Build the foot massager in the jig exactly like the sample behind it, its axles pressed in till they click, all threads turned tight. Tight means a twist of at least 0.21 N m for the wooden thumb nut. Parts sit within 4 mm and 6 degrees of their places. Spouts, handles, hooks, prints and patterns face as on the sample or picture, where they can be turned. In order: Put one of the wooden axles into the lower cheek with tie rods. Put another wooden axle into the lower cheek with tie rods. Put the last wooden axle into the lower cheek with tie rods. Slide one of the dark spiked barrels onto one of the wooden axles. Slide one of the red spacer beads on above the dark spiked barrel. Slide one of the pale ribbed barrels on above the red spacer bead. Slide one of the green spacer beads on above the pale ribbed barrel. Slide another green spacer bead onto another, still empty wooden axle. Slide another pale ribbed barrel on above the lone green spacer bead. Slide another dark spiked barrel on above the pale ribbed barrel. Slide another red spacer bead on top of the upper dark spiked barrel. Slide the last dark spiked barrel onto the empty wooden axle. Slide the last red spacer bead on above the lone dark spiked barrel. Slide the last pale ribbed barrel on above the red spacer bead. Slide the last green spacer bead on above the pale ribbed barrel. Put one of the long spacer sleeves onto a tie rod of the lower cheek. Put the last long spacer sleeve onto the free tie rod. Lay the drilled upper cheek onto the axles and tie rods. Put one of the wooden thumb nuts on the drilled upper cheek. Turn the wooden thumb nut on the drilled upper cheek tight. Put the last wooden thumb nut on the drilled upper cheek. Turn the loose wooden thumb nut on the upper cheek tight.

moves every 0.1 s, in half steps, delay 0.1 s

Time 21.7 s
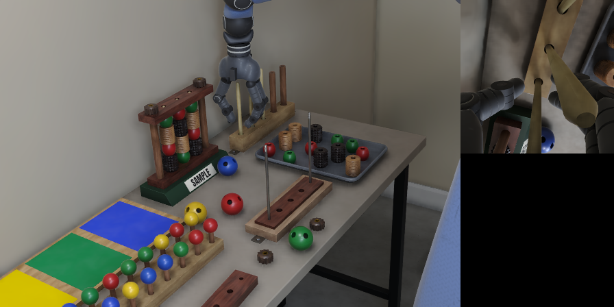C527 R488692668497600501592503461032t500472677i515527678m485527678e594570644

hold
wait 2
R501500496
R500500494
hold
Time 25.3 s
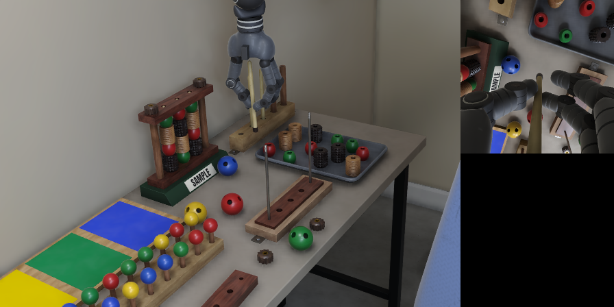C527 R497664625500600501594501465008t500489675i515527678m485513674e603551638

R522518393498496499500e492504500
R520520395e486508502
R520522395e482510501
R519530400498498501500e475514500
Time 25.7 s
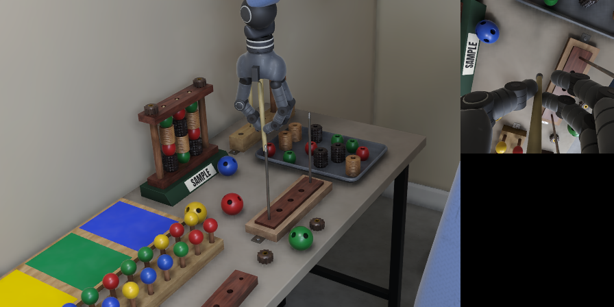C527 R502668603500600501594500467008t500489675i515527678m485513674e602550637

R518536411
R517538421498498499500
R513534432499498498500
R511528446500498500500
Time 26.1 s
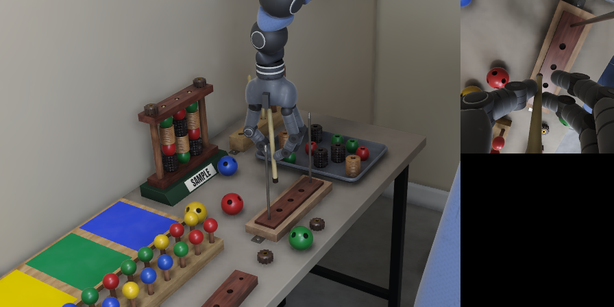C527 R506676585500600501595500468008t500489675i515527678m485513674e595553636

R509522454498498501500
R508514467
R505508478
hold
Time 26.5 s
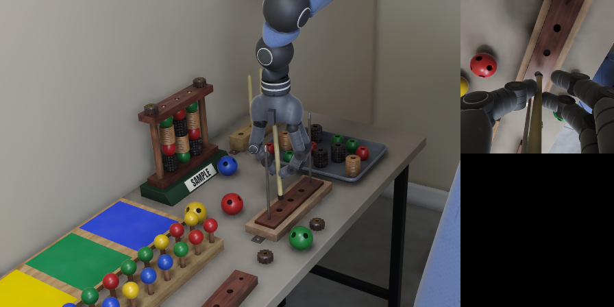C527 R507681576500600500595500469008t500489675i515527678m485513674e590555636

hold
hold
R499508498501500504500e505506505
R499520496500500508500e509514510
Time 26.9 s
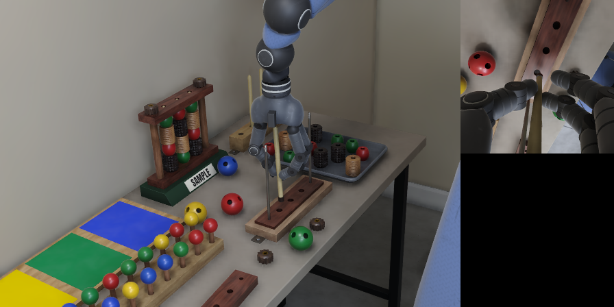C527 R507681576500600500595500469008t500489675i515527678m485513674e589556636

R501522496
R499520498501500504500
R499518498
R499516498
